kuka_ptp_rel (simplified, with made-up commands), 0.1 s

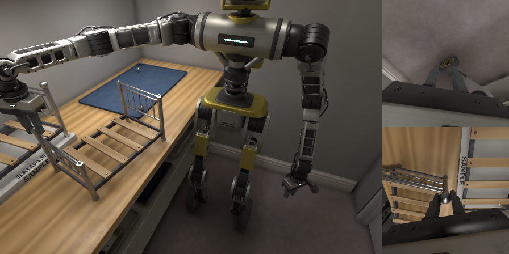R joints 81 54 -75 44 -100 91 153, 520 -524 996, 0 0 -100, 28 -96 0, 25. L joints -32 18 -2 63 -153 32 -147, 49 350 513, 0 0 -100, 71 -71 0, 30. Torso joints 471. Base. Camera 826 142 1430, -73 -30 -62, -39 92 0

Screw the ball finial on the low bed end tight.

R: PTP_REL {A1 0.06, A2 0.12, A3 -0.16, A4 0.19, A5 0.16, A6 -0.04, A7 -11.65}
R: GRIP(40.3)
L: PTP_REL {A1 0.01, A2 0.01, A3 -0.02, A4 -0.04, A5 0.06, A6 -0.04, A7 -0.04}
